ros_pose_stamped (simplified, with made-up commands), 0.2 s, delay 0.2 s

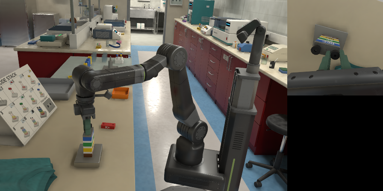R 467 367 149, 0 0 -100, -58 81 0, 23. Base. Camera 65 1204 664, 20 -91 -37, -97 -23 4
pose: {position: {x: 0.4671, y: 0.3673, z: 0.1485}, orientation: {x: 0.305, y: -0.952, z: 0.000, w: 0.001}}
gripper: {position: 0.0229}
base: {forward: 0.0000, left: 0.0000, turn_left: 0.000}

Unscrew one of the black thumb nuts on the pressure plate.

pose: {position: {x: 0.4675, y: 0.3671, z: 0.1487}, orientation: {x: 0.306, y: -0.952, z: 0.001, w: 0.002}}
gripper: {position: 0.0379}
base: {forward: 0.0001, left: -0.0002, turn_left: 0.000}
